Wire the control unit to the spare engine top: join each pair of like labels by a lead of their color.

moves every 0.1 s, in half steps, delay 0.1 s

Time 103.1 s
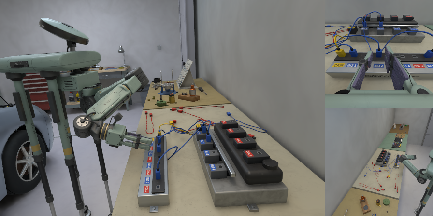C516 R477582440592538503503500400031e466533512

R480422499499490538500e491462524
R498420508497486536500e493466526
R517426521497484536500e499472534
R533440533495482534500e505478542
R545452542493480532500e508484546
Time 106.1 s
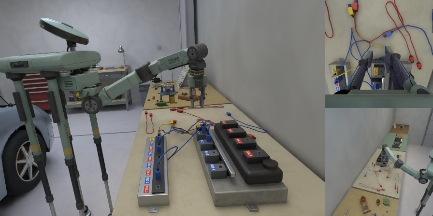C516 R537569502499598518600500508031e475532551

hold
R500502500
hold
hold
hold
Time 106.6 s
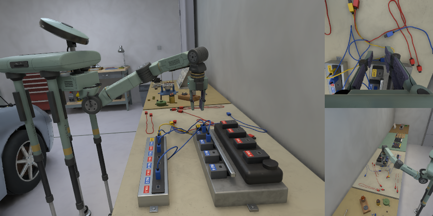C516 R537571502498598518600500510031e475532551

R500504498498496500540
R498510496496492500540
R498522494492486498540
R496530492490480498540
R494536490488478498540
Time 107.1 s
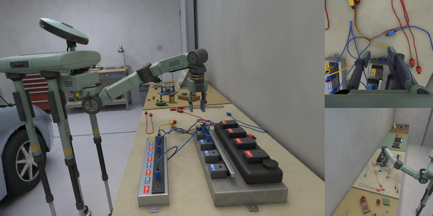C516 R536576500498599512598500521057e476534555

R494536488490478498500
R494538488490478498500
R494538488488476498500
R496534490488478498500
R496528492490480496500
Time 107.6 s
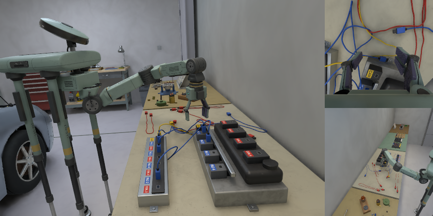C516 R535584497498600504592500539084e477537562

R496522494492484496500
R498512498496490498500
hold
R500502498
hold
